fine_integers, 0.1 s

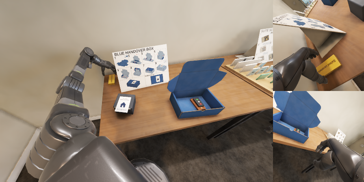R 497 -241 941, 30 15 -94, 83 44 33, 30, tips 15 24 124, 24 69 125, 7 69 125, -10 40 66, -21 39 60. L 429 682 879, 10 12 -99, -76 65 0, 89, tips 15 5 125, 21 -99 126, 4 -98 126, -12 -99 121, -28 -99 105. Base. Head 41 42. Camera 99 56 1329, 50 49 -72, 65 -76 -6
49697,-24095,94051,15122,25083,4240,2987,1545,2421,12442,2369,6899,12519,670,6918,12537,-1006,4017,6630,-2148,3874,5993,42929,68230,87927,-12448,27206,1051,8855,1498,492,12471,2079,-9910,12579,356,-9816,12576,-1249,-9943,12140,-2799,-9877,10498,0,0,0,7117,7296

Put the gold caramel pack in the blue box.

49736,-24105,94018,15129,25083,4254,3025,1579,2344,12439,2367,6904,12517,672,6910,12538,-1011,4014,6676,-2127,3870,5999,42994,68222,87871,-12456,27193,1059,8851,1500,390,12471,2075,-9907,12580,357,-9722,12576,-1241,-9879,12111,-2795,-9179,10696,0,6,-3,7109,7296
